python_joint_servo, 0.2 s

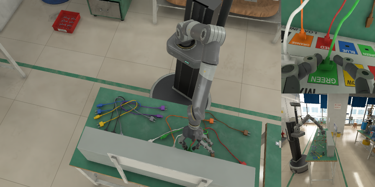R joints -58 43 -25 97 -138 -27 76, 592 423 979, 32 21 -92, -55 84 0, 24, tips 0 -25 176, 30 124 158, 0 22 178, -30 125 157. Torso joints 843. Base. Camera 1091 554 2471, -35 -35 -87, -64 77 -5
arm.servo_j([-1.006, 0.747, -0.428, 1.700, -2.413, -0.473, 1.325])
arm.gripper.move(0.024)
arm.move_thumb(0.000, -0.025, 0.176)
arm.move_index(0.030, 0.124, 0.158)
arm.move_middle(0.000, 0.022, 0.178)
arm.move_ring(-0.030, 0.125, 0.157)
torso.move(0.843)
base.move(0.000, 0.000, 0.000)

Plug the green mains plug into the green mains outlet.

arm.gripper.move(0.015)
arm.move_thumb(0.000, -0.020, 0.176)
arm.move_index(0.030, 0.125, 0.157)
arm.move_middle(0.000, 0.016, 0.178)
